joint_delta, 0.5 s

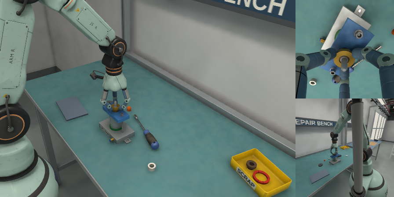R joints 1 7 124 0 41 2, 363 -4 992, 0 0 -100, 100 -4 0, 29, tips 0 -24 146, 20 11 145, -19 10 146. Torso joints 278. Base. Camera -123 -710 1591, 57 61 -55, 74 -67 3

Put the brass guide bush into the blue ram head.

R500505504500492501485t500513494i484490492m517491491
